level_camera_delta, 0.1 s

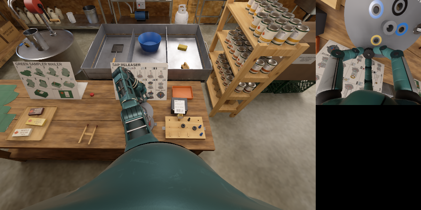R -115 699 480, 0 100 1, -100 0 1, 26, tips 0 -22 150, 20 11 152, -17 10 151. Base. Head 1 57. Camera 900, 0 84 54, 100 0 0

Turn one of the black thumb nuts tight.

R499500499499480500498t500501499i499499499m500500500 B500500500
